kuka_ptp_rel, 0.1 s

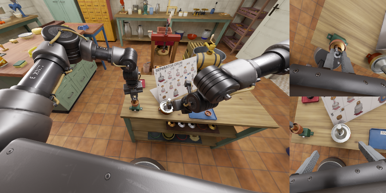R joints 110 16 -113 138 -67 -29 4, 452 -98 203, 46 20 -87, 41 -91 0, 110. L joints 100 21 -112 102 -70 5 12, 514 158 131, 0 0 -100, 36 -93 0, 19. Torso joints 757. Base. Camera 125 14 647, 62 12 -77, 18 -98 0

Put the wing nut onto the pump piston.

R: PTP_REL {A1 -0.02, A2 0.00, A3 0.00, A4 -0.06, A5 0.01, A6 0.02, A7 -0.06}
L: PTP_REL {A1 -0.06, A2 0.03, A3 -0.02, A4 -0.01, A5 0.02, A6 -0.04, A7 -0.05}
L: GRIP(0.1)
